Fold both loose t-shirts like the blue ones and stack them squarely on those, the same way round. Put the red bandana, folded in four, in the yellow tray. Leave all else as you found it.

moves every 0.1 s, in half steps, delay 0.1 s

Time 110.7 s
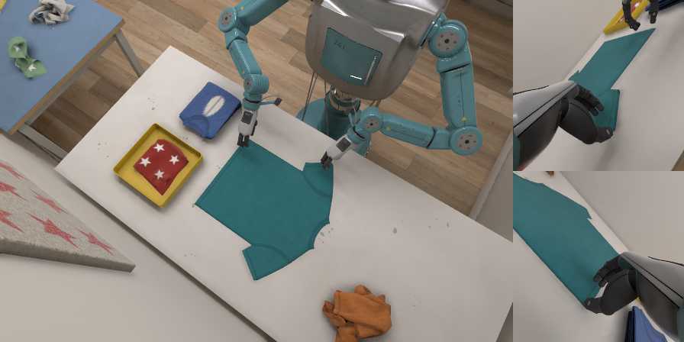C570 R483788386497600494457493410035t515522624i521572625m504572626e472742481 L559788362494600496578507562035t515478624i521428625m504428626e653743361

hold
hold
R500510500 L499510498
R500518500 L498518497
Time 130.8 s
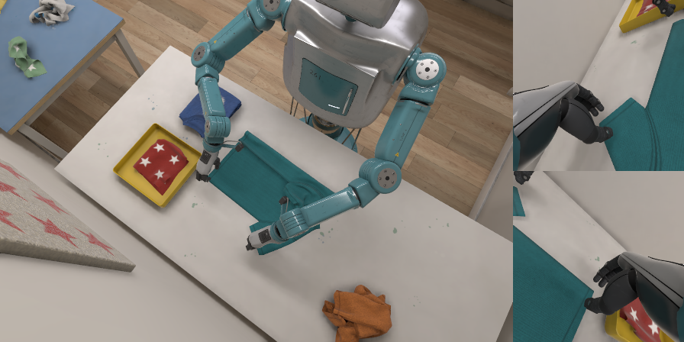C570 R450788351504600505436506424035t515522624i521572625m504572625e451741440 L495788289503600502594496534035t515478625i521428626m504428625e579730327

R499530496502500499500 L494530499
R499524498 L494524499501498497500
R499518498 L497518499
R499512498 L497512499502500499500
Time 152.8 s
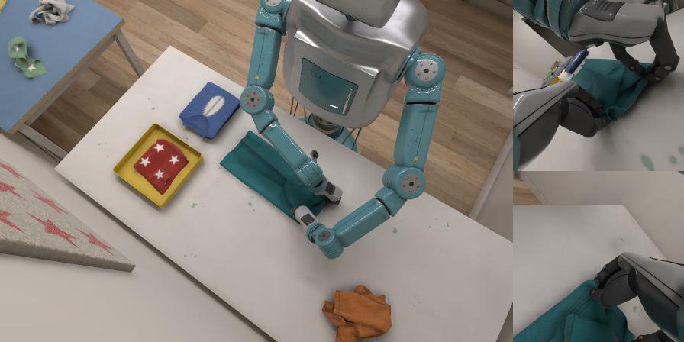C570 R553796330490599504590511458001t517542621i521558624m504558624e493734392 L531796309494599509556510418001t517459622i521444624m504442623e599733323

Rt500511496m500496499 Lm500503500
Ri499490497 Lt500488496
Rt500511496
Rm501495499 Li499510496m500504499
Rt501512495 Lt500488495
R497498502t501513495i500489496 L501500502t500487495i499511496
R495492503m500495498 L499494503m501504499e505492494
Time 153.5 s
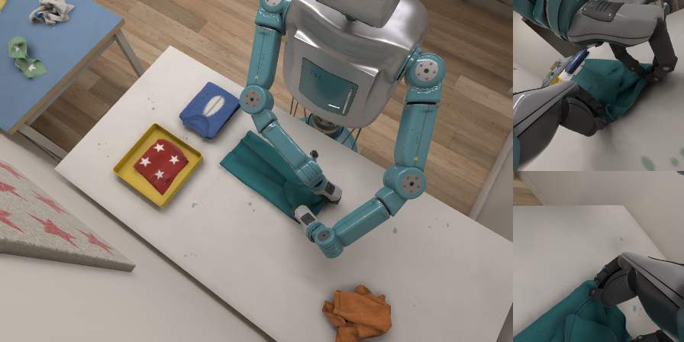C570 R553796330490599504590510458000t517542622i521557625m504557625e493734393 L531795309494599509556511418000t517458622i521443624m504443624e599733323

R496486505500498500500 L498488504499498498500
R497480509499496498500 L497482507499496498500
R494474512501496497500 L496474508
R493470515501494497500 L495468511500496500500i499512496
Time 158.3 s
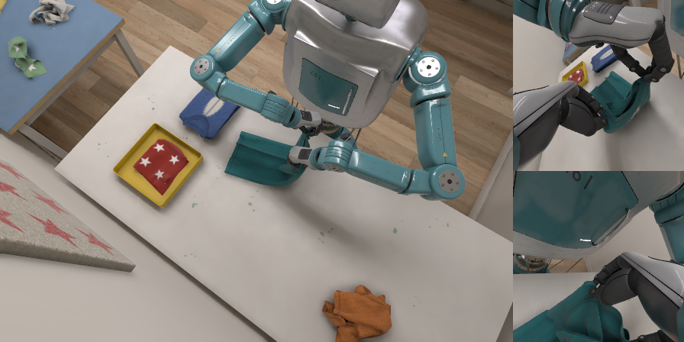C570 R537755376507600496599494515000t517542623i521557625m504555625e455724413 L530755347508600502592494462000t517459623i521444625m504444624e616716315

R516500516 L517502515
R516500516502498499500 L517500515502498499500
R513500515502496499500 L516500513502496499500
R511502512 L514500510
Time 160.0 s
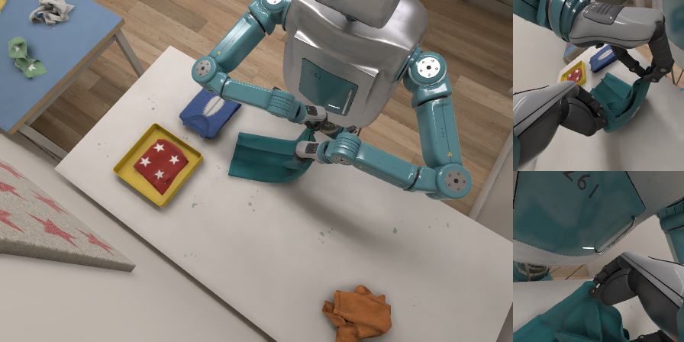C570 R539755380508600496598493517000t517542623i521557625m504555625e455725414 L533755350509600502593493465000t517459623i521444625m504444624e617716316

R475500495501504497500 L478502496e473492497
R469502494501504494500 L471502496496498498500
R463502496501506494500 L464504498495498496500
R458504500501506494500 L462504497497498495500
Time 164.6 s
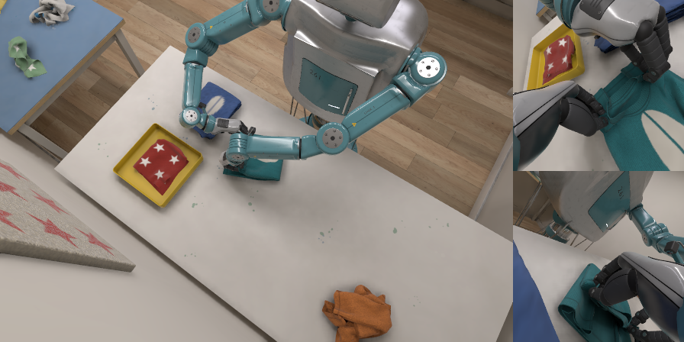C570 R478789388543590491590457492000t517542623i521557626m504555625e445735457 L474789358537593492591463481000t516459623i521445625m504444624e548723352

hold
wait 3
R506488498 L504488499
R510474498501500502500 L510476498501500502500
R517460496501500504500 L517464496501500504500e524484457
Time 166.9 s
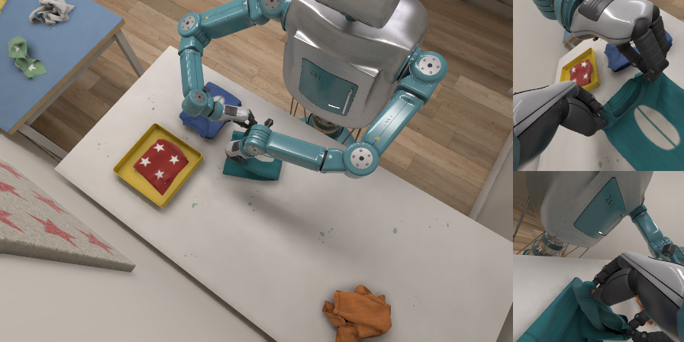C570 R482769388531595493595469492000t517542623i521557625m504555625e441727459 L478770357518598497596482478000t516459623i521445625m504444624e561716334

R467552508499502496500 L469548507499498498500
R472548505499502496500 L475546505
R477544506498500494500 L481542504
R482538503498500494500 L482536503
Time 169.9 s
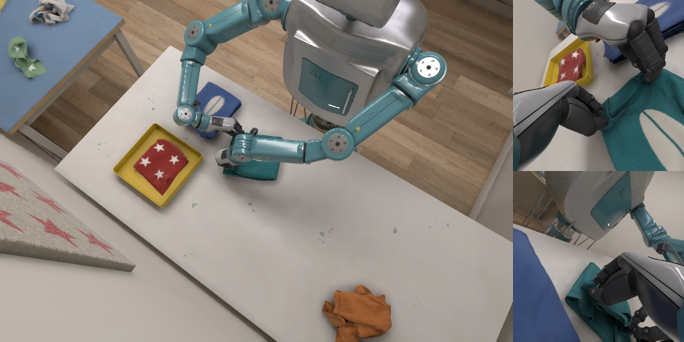C570 R472788390539592491591460492000t517542623i521557626m504555625e444734458 L469788359520598496596479480000t516459623i521445625m504444624e552724348

R496498501t498494501i500501500m500504501 L496498501t499506501i500496500m500496501
R496498501t498489501i500506500m500507500 Lt499511501i500493500m500493501
Rt498492501i500504500m500504500 L496500501t499509502i500494501m500495501
R497500502t499491501i500507500m500506500 L496498501t499508501i500493501m500494501
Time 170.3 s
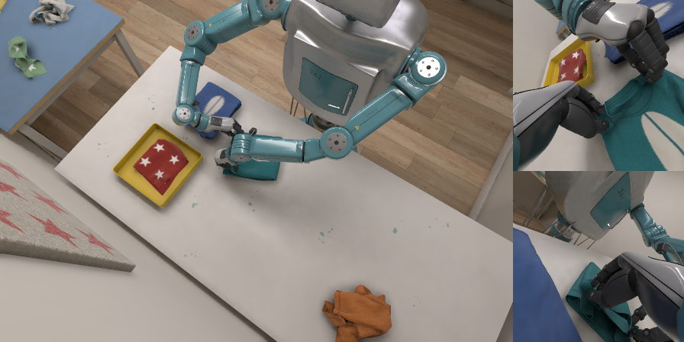C570 R471788390539592491591460492013t515533624i521561625m504561625e444733458 L468788359520598496596479480014t515467624i521439625m504438625e551723349

R496498501t500497500i500502500m500502500 L497498502i500497500m500497500
R496498501t500495500i500505500m500505500 L496498501t500505500i500496500m500496500
R496498501t500499500i500502500m500502500 Lt500502500i500499500m500499500
Rt500495500i500505500m500505500 L496500501t500504500i500495500m500496500
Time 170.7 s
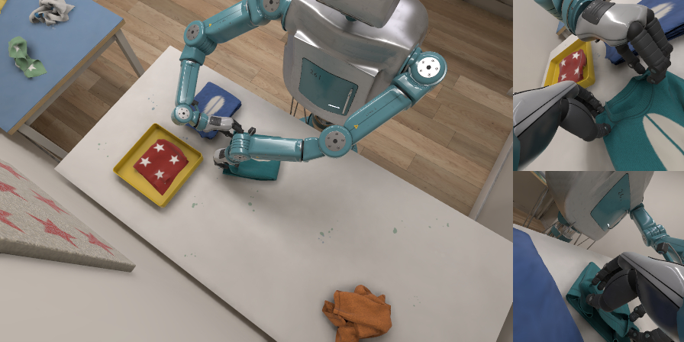C570 R470788390539592491591460492022t515528624i521566625m504565625e444733457 L467788359520598496596479480023t515473624i521434625m504434625e550723350

R496498501t500498500i500502500m500502500 L496498501500502500500t500502500i500497500m500498500
R487486506503504505500t500494500i500506500m500506500 L490490502502504506500t500505500i500495500m500495500
R481474511506508513500t500498500i500502500m500502500 L485482503502506510500t500502500i500498500m500498500
R487470509507512514500t500495500i500505500m500505500 L488480501502508510500t500505500i500496500m500496500
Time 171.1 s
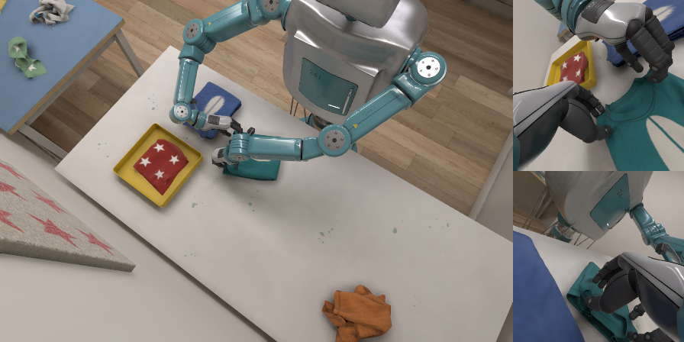C570 R467785391535593492593464488032t515524624i521570625m504570625e443731460 L465786360517599497596483478031t515476624i521430625m504430625e550723350

R498474504507516510500t501498500i500502500m500502500 L493480497503512508500t500502500i500498500m500498500
R503476501506518508500t501496500i500504500m500504500 L497480492503514508500t501504500i500497500m500496500
R505476504506518508500i500502500m500502500 L499482491503514505500m500498500
R506478505506518508500t500496500i500503500m500503500 L500482493503514505500t500503500i500497500m500497500
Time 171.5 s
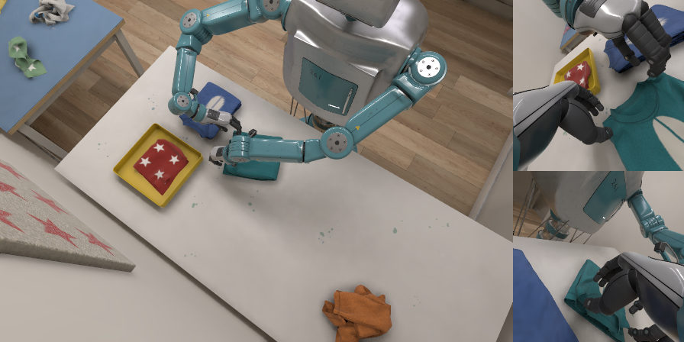C570 R467780392527596493593472475039t515520624i521574625m504574625e441726466 L464782359511599497594489468038t515480624i521427625m504426625e551722348

R507480507506518505500 L501482494503514505500
R510480510506518505500t500497500i500502500m500502500 L505482489501516504500t500503500i500497500m500497500e506488484
R511482512507518507500i500502500m500502500e494470531 L506484488502516503500e506486484
R514484513506518508500t500498500i500502500m500502500 L511484488502514503500t500503500i500498500m500498500e509488482
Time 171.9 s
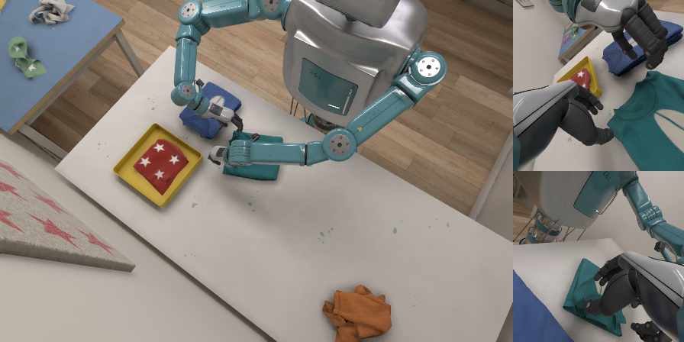C570 R469776394521598495590479462044t515517624i521576625m504576625e440721472 L464778357508600498590492458044t515483624i521424625m504423625e552720345

R516486513505518507500t500498500i500502500m500502500 L513484486502514503500i500498500m500498500e514492481
R519490516506518505500t500498500m500502500 L516486484502514503500t500502500m500498500e515492480
R517492517506516505500t500498500i500502500 L517488483502514503500t500502500i500498500m500498500e517494479
R515494514503512505500 L516490484502510503500e515496483
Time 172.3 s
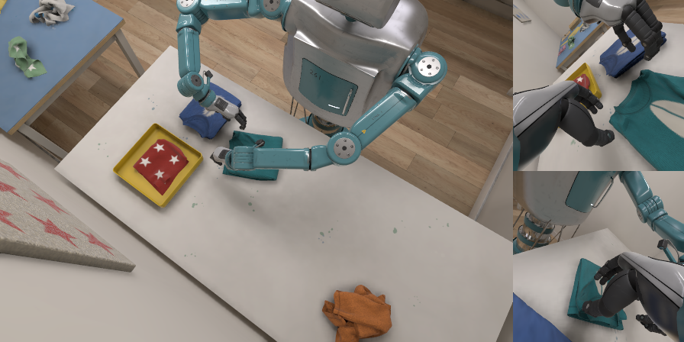C570 R472773397515599496585485450048t515515624i521578625m504579625e440716478 L467775354504600499586495449048t515485624i521422625m504421625e555718341

R512496511502508503500i500501500 L513494491501508502500
R506498505501504502500 L507498495
L502500499
hold
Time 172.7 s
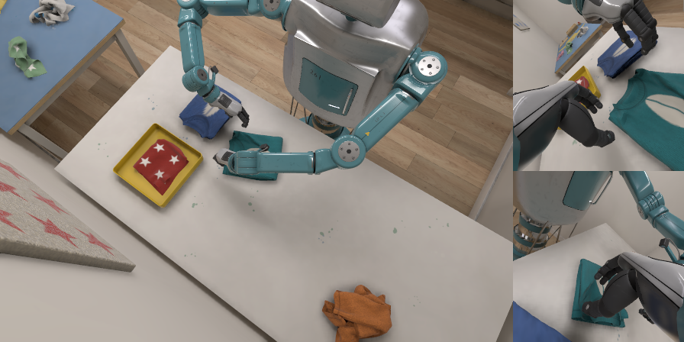C570 R474773399514599497583487446050t515514624i521579625m504579625e440714480 L469774352504600499584496445050t515486624i521421625m504421625e556718339

hold
R507500495500502500500 L509500496501500502500
R514502485500504500500m500501500 L519500489501502502500
R523502477499506498500 L532502483504504502500
R530502469497506499500t500499500 L541502479504508502500t500501500
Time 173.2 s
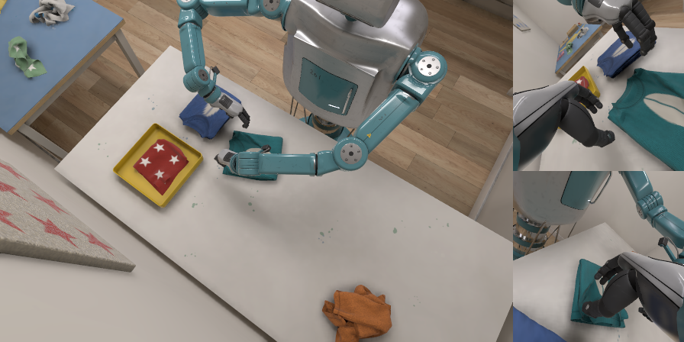C570 R475773397514599497582487444050t515514624i521579625m504579625e440716478 L472774351503600499583497445050t515486624i521421625m504421625e561720336

R537502462497508499500 L553502471505510504500
R544502455497510499500i500501500 L562500467505510504500i500499500m500499500
R548502450497510499500 L567502463505510504500e568510458
R551502447496512498500t500499500m500501500 L570502464505510504500e569508462
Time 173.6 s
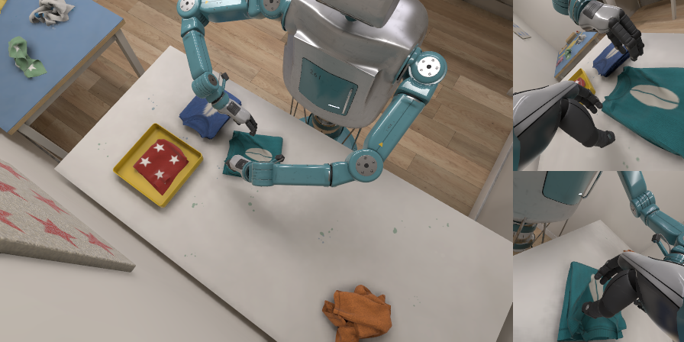C570 R484774388514599494578485440051t515514624i521580625m504580625e440721471 L483774345500600503579502439051t515486624i521420625m504420625e573722327

R551502447496512498500 L571502463505512504500e569510469
R551500450497512499500i500501500 L571500463505512504500t500501500i500499500e566510476
R551502450497512499500 L570502461505512504500e567510480
R550502449496512498500t500499500m500501500 L569502462506510505500m500499500e563508483
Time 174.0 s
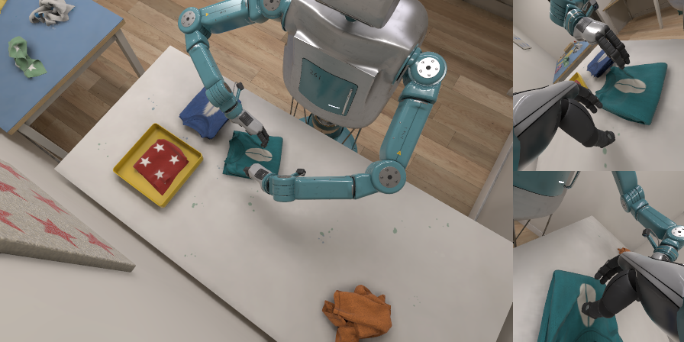C570 R495774377514599491573484433052t515513624i521580625m504581625e441727460 L498775337497600506574507433052t515487624i521420625m504420625e588725321

R551504447496510498500 L570502464506512505500
R551502447496510501500i500501500 L571502463505512504500t500501500i500499500
R550502449496512501500 L571504463505512504500
R550502449496512498500 L569502462505510504500m500499500
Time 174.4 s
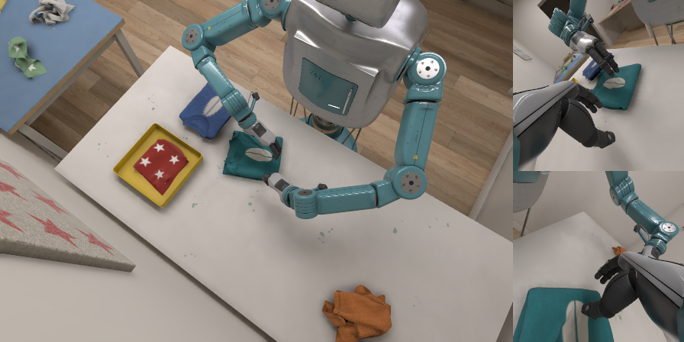C570 R506774366514598488567482428054t515512624i521581625m504581625e445734448 L513775329493599510568512428053t515487624i521419625m504419625e601726319

R551504450496512498500 L569502462505510504500
R551504450497512499500t500499500i500501500m500501500 L571502463505512504500t500501500
R551502450496512501500 L571502463505512504500e544494496
R550502449494510499500 L569502462505512504500i500499500m500499500e542492498
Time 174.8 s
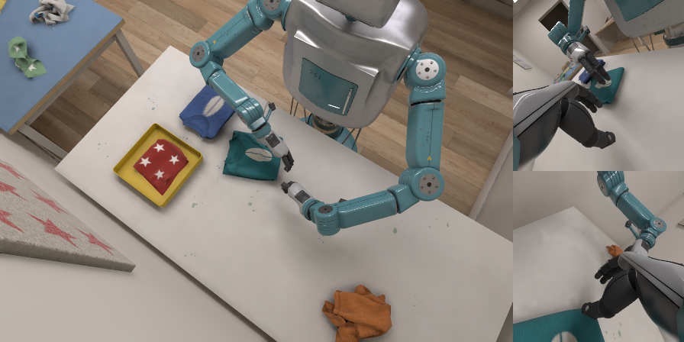C570 R516775355514598485560479423055t515512624i521582625m504582625e452741436 L528775322490598514561517423054t515488624i521419625m504418625e611726319

R548502450496510498500 L567502463505510504500e536494499
R547502453497510499500 L565504464505510504500
R542502459497510499500 L556502468505508504500
R535502466497508499500t500499500 L546502475504508502500t500501500
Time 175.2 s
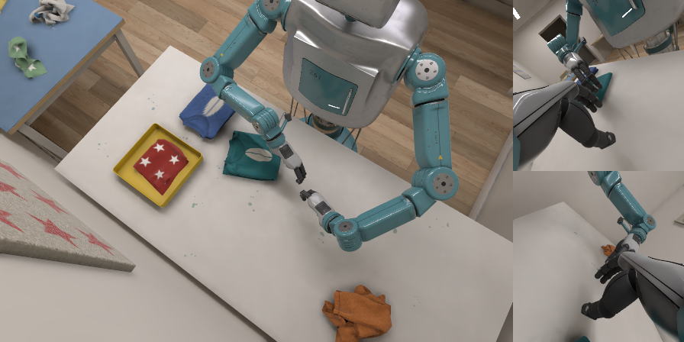C570 R527775344513597481554477419055t515512624i521582625m504582625e461746426 L542776314488597519554522419056t515488624i521418625m504417625e618726319

R523502474497506499500m500501500 L535500483501506502500
R517502483497504499500 L525500487501504502500
R509500492 L514500493
hold
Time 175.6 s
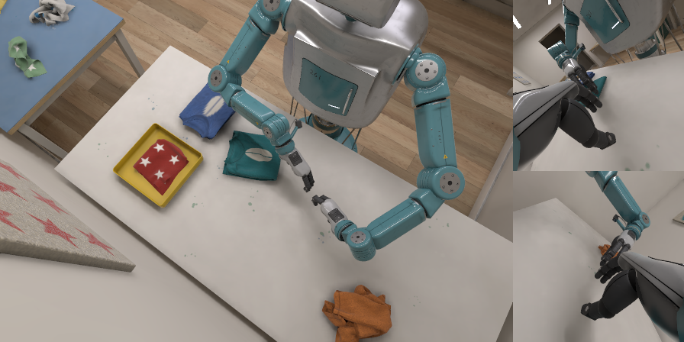C570 R532776340513597480551476417056t515511624i521582625m504583625e465748422 L549776311487597521551525417056t515489624i521418625m504417625e621725319

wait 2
R500500500
hold
B500500497
B499501489
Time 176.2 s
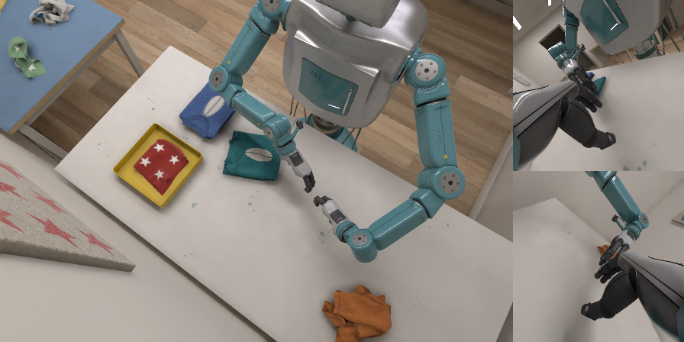C570 R531776339513597479551476417057t515511624i521582625m504583625e465748423 L549776311487597521551524417056t515489624i521418625m504417625e620725319

B498502478
B497504467
B496505456
B495506447
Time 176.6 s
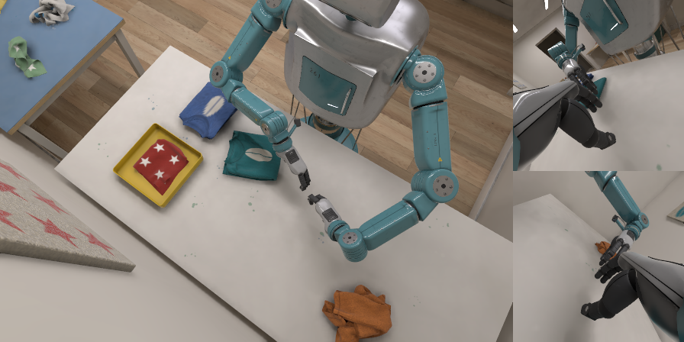C570 R526776343511597478544476414057t515511624i521582625m504583625e466748433 L541776313489597522544524414056t515489624i521418625m504417625e611725315

B494507439
B494507432
B494508427
B494508424
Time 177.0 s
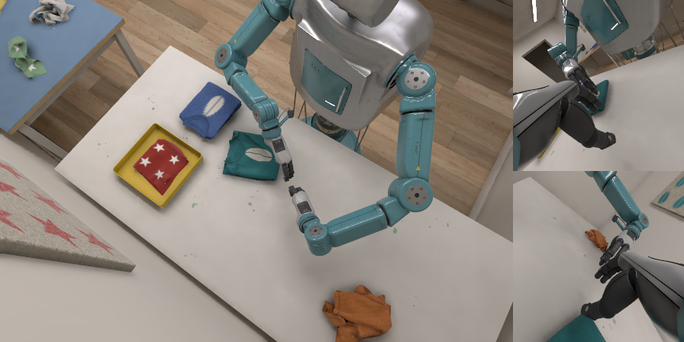C570 R512776353507597477527476407057t515511624i521582625m504583625e472748454 L521776321493597524527525407056t515489624i521418625m504417625e589725309

B494509423
B493509424
B493508426
B494507430
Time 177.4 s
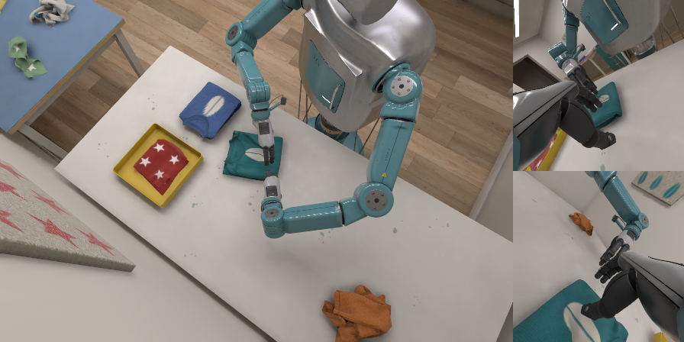C570 R499776369501597476504476403057t515511624i521582625m504583625e483748476 L500776335499597525504525403056t515489624i521418625m504417625e564725308

B495507435
B495506443
B496505452
B497504462
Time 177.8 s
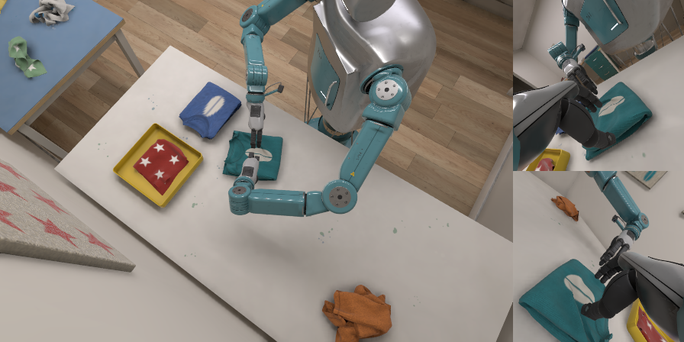C570 R491776384497597476486476404057t515511624i521582625m504583625e495748491 L486776350504597524486524404056t515489624i521418625m504417625e545725311

B497503472
B498502483
hold
hold
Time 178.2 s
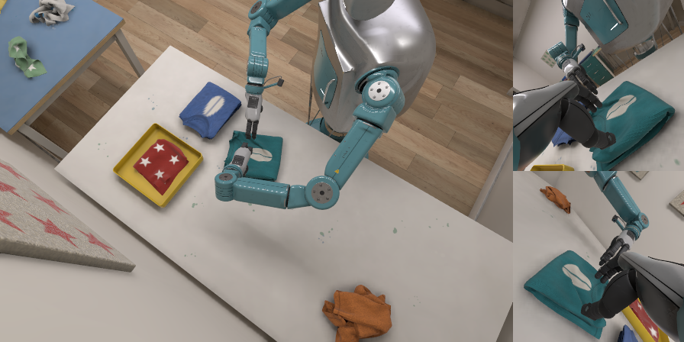C570 R489776390495597476479476405057t515511624i521582625m504583625e500748496 L482776357505597524479524405056t515489624i521418625m504417625e539725313

R498512500 L498512500 B500500500
R500522502 L500522500
R500530502 L500530498
R498532502 L498532498
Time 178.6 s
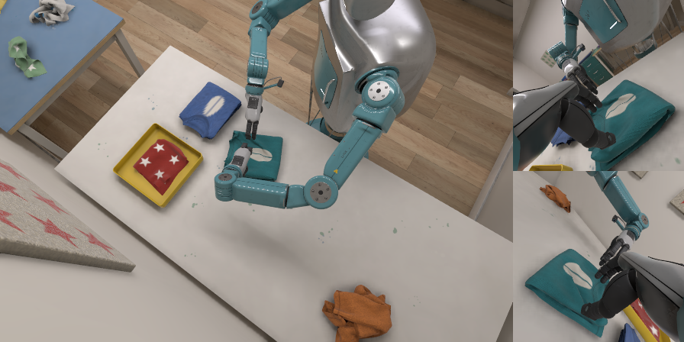C570 R489779390495597476479476405057t515511624i521582625m504583625e501749496 L482779357505597524479525405056t515489624i521418625m504417625e538727314

R498534500500498500500 L498534498
R498536502 L500534498500498500500
R500534502 L498534498
R498532500 L498532498
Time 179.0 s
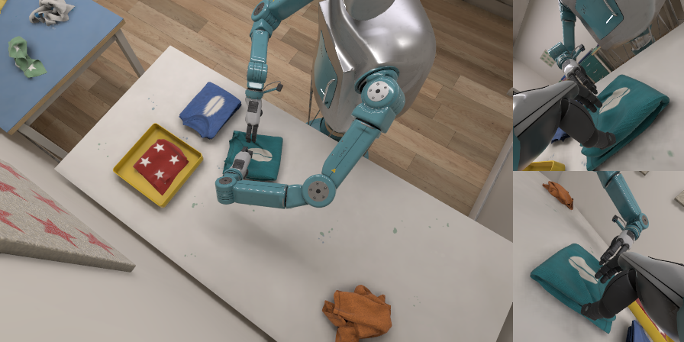C570 R489786390495597476480476405057t515511624i521582625m504583625e503751497 L481786356505597524480525405056t515489624i521418625m504417625e538730316

R498526500 L500528500
R498524500 L500524498
R500520502 L498520498
R500516502 L498516500
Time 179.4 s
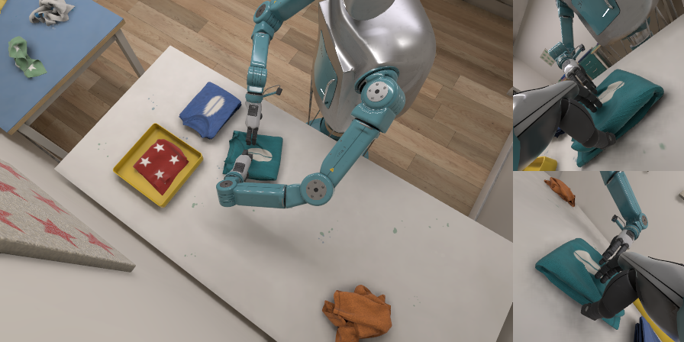C570 R488792390495597476480476405057t515511624i521582625m504583625e504752496 L481792356505597524480525405056t515489624i521418625m504417625e537732318

R500510502 L500510500
R500508500 L500508500
hold
hold
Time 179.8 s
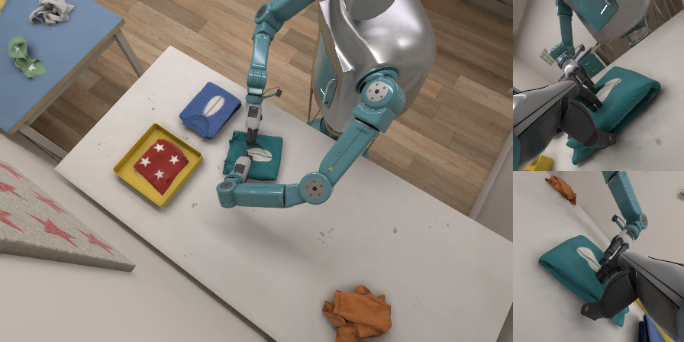C570 R488794390495597476480476405057t515511624i521582625m504583625e505753496 L481794356505597524480525405056t515489624i521418625m504417625e536733319

hold
Rt501500500
Rm500499500 Lt501500500
R500504500 L500504500
R500506500t500503500i500498500m500497500 L500506500t500497500i500502500m500503500
R498506498496498501500t500506500i500496500m500499500 L502506502502500498500t500494500i500504500m500502500
R499506496494498501500t501512499i500493499m500497499 L501506504507500497500t501488499i499507499m500504499
R499506496492500500500t501518498i500489499m500494499 L501506504509500498500t501482498i499511499m500506499
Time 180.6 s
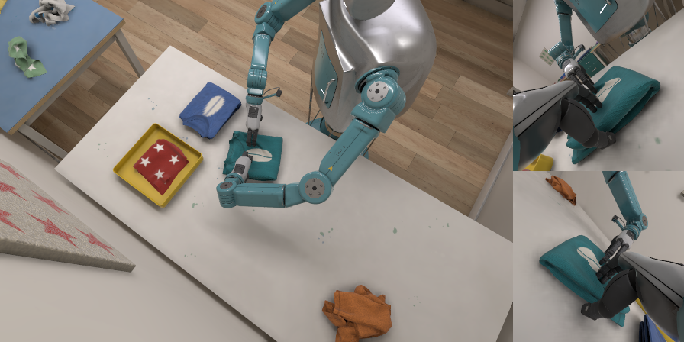C570 R488794390495597475481474405051t515514624i521580625m504581625e505753497 L481794356505597525480525405051t515486624i521420625m504419625e536733320

R499504496491500502500i500491499m500494499 L503504507511500498500t501480497i499513498m500508499
R499500496491500502500t501515497i499489499m500492499 L501500506511500498500t501484497i500511498m500508499
R499500496491500502500t501512497i499490498m501492499 L501500506509500498500t501488497i500510498m500508499
R499500496491500502500i500492499m500493500 L501502504508500500500t500495499i500506499m500506499
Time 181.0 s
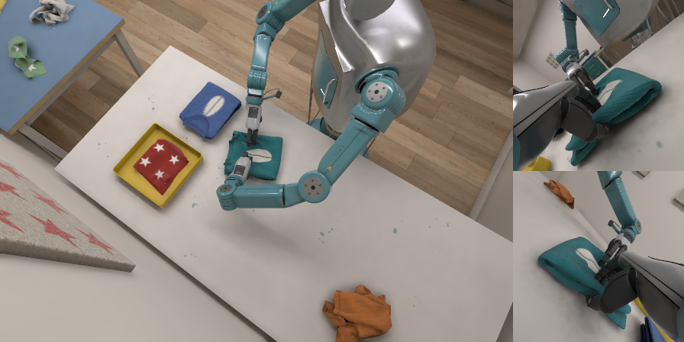C570 R488794389494595469481469407022t516533622i521567624m504573624e506754498 L481794358507595531480532407019t516465621i521434623m504428624e535735321

R499500496491500502500t500502500m500495500 L501502504508500500500t500500501i500503501m500504500
R499500496492500500500t499498502i500499501 L501500504509500498500t499503502i500501501m500503501
R499502496492500500500t499497502m500498500 L501500504509500498500t500500501i500502501
R499502496491500502500t499497502 L501502504509500498500t500499500m500503500
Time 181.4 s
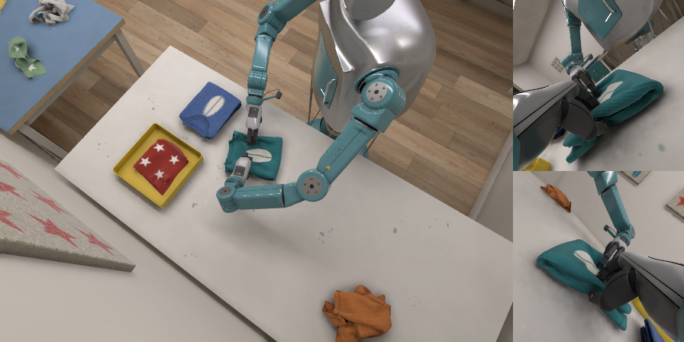C570 R488794388493593463481463409013t516536622i521562624m504567624e508755498 L482794359508593537481538410015t516465622i521437624m504433624e535736323

R501502496491500502500t499500500i500499500m500497500 L501502504509500498500t500497500i500503500m500503500
R499502496491500502500t500502500i500498500 L501502504506500499500t500499500m500503500
R499502496492500500500t500505499i500497499m500497500 L499502504506500499500t500497500i500503500m500503500
R499502496492500500500t501510497i500493498m500496499 L501504504509500498500t500491498i500507498m500505499
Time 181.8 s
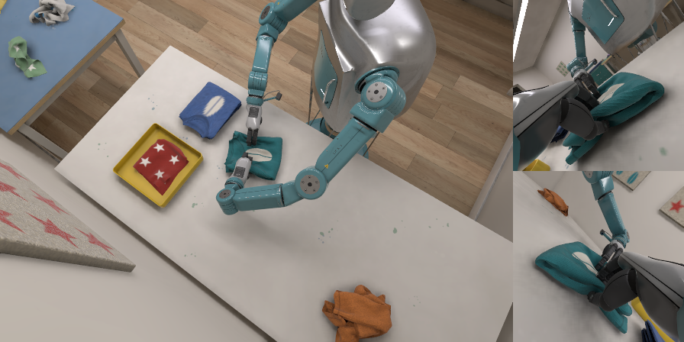C570 R487795387491590458482457412012t516536622i521561624m504564624e509756499 L482795360509590542481543412012t516465623i521439625m504436625e534737325

R499504496491500502500t501512496i500492498m500495499 L501504504509500498500t501488496i500508497m500505498
R499504496491500502500i500492498 L501504506509500498500t501487496i500510497m500506499
R501502496491500502500t501510497i500492498m500496500 L501504504506500499500t501488496m500505499
L500502502504500499500
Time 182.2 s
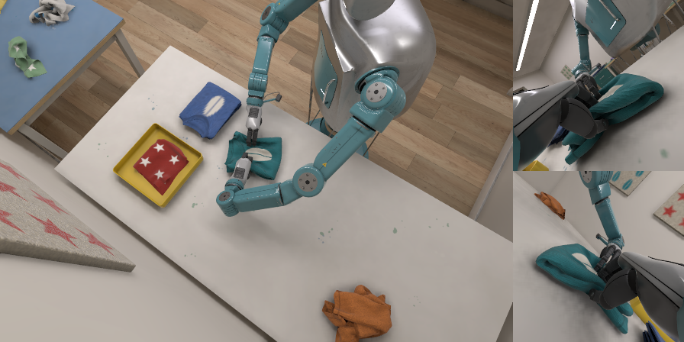C570 R487795386490587452482451415005t516540622i521558624m504560623e510757499 L482795361510587548482549415007t516461622i521440625m504439624e532738327

Ri500491497m500496499
Rt500509497i499492498 L500502502500500500500t500492498i500508498
Rt500510497 Lt500491497
Rt501512496i499490497m501496499 Lt501487495i499511496m501505498
